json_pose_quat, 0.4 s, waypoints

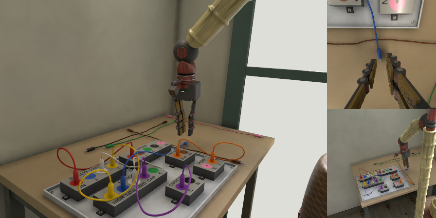R 592 60 59, 1 -15 -99, 98 18 -1, 22. Camera 107 736 316, 65 -73 -22, -74 -67 6
{"arm": {"position": [0.592, 0.060, 0.059], "rotation": [0.053, 0.637, 0.767, -0.054], "gripper": 0.022}}

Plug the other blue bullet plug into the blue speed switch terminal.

{"arm": {"position": [0.592, 0.060, 0.053], "rotation": [0.056, 0.638, 0.766, -0.053]}}
